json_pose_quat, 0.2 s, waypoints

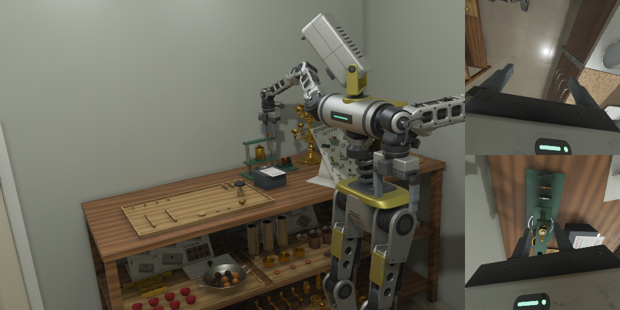R -4 -735 203, 0 0 -100, -34 94 0, 43. L 286 443 299, 0 0 -100, 0 100 0, 110. Base. Camera 1091 1278 774, -38 -88 -28, -90 42 -9
{"right": {"position": [-0.004, -0.735, 0.203], "rotation": [0.001, 0.172, -0.985, -0.002], "gripper": 0.043}, "left": {"position": [0.286, 0.443, 0.299], "rotation": [0.000, 0.000, 1.000, 0.000], "gripper": 0.110}, "base": [0.000, 0.000, 0.000]}

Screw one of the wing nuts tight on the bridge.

{"right": {"position": [-0.004, -0.734, 0.204], "rotation": [0.002, 0.587, -0.810, -0.002]}, "left": {"position": [0.285, 0.442, 0.300]}, "base": [0.001, 0.000, 0.000]}
